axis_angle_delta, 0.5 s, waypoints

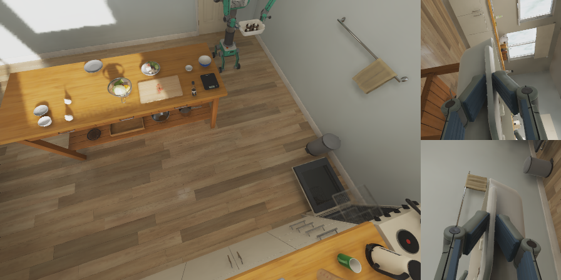R 594 -169 1020, 88 48 -5, -5 -2 -100, 8. L 592 169 1019, 88 -47 -5, 5 -2 100, 8. Base. Camera 2376 -1155 2128, -34 14 -93, 30 95 4

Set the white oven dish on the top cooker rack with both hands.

right position: 0.0 0.0 0.2; rotation: 0.14 -0.99 -0.05 0.3; gripper: 0.1
left position: 0.0 0.0 0.2; rotation: 0.23 -0.97 0.06 0.4; gripper: 0.0
base: 14.3 1.5 -0.4
